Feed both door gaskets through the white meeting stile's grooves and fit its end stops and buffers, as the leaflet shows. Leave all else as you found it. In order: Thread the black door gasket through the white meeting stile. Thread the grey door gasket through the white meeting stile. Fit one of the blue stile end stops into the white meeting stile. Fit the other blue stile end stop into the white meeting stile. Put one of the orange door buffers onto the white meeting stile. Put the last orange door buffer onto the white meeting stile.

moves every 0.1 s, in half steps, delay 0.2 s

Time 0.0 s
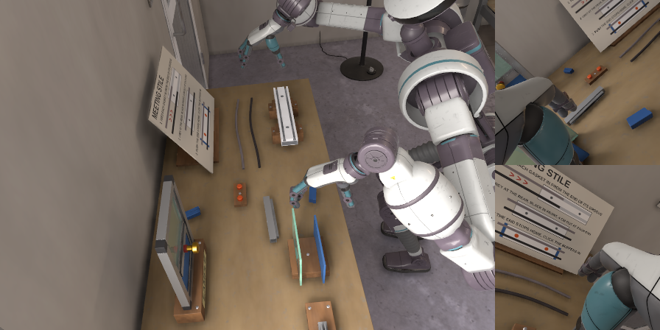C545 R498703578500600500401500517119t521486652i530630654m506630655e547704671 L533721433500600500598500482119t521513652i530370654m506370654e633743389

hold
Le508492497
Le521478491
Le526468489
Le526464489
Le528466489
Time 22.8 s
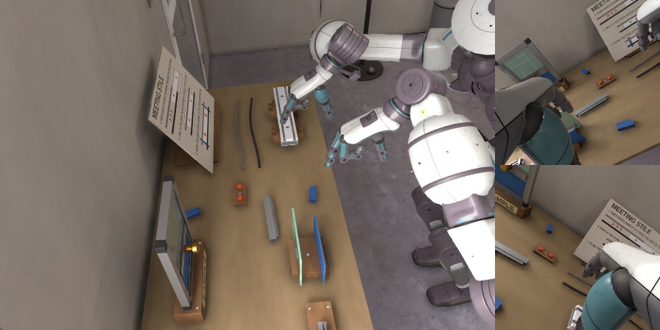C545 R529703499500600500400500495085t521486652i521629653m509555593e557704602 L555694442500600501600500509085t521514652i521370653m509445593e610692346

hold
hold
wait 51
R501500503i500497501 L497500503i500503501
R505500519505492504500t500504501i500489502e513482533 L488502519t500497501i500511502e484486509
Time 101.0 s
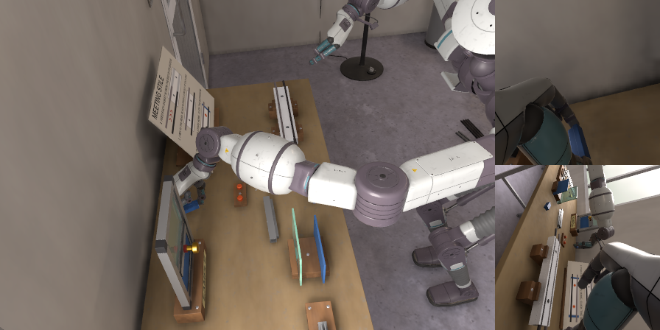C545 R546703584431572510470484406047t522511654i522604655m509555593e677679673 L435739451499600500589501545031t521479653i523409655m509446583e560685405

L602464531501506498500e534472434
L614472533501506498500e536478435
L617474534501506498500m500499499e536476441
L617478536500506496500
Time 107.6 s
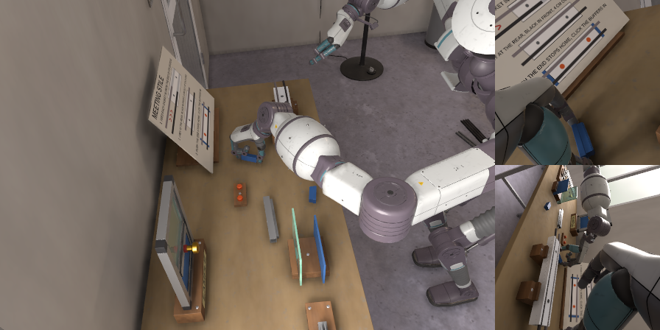C545 R546703584431572510470484406047t522511654i522604655m509555593e677679673 L480749507500600500593500463035t521481653i522405655m509445593e563690397

Lt501485497i502516497m500501497
Lt502474495i504525494m500501496
L500498500t502470493i504528493
L500482500t502470493i504530492m500500496
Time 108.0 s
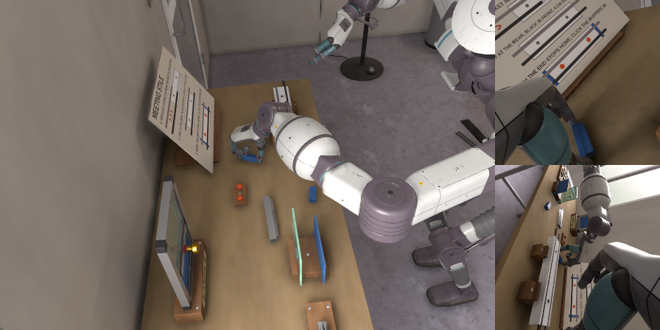C545 R546703584431572510470484406047t522511654i522604655m509555593e677679673 L480749507500600500593500463032t521479653i522408654m509446591e563690397

L500462500m500500496e499478502
L502448501m500500496e503466499
L501440503m500500496
L501430520500510500500
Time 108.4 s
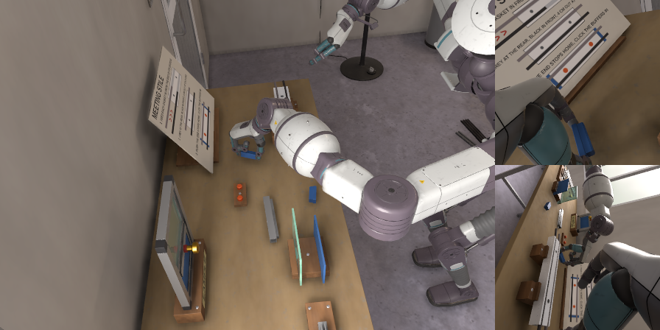C545 R546704584431572510470485406047t522511654i522604655m509555593e677679673 L480743507500600500593500463030t521478653i522408654m509446586e563688397

L502426539500522500500m500500496
L502436556500534500500e486476535
L502452561500546500500e486488537
L501472548500556500500m500499498e485510533
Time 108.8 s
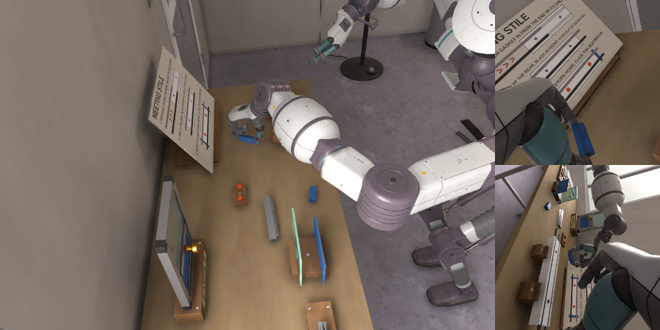C545 R546703584431572510470485406047t522511654i522604655m509555593e677679673 L480729512500600500588500453030t521478653i522408654m509446581e563681400

L499486532500560500500e488526525
L498498521502560501500e489530524
L500498523503560499500
L501500524501560498500
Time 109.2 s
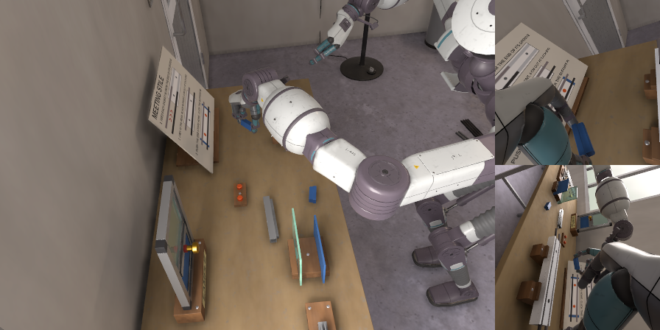C545 R546704584431572510470485406047t522511654i522604655m509555593e677679673 L481723522500600499562500422031t521478653i522408654m509445579e560682407

L501504524500560500500
L500506523500560500500
L500508523499560497500
L500508523499560497500e483506583
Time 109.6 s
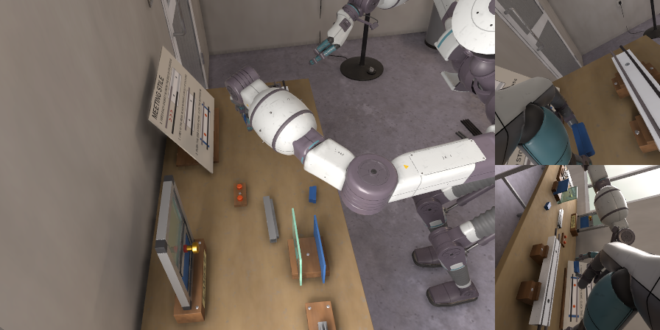C545 R546703584431572510470485406047t522511654i522604655m509555593e677679673 L481723527499600500523500403031t521478653i522408654m509445579e556688416

L501512526499558497500
L498524533495544490500
L497540542492530482500
L497550546490522477500
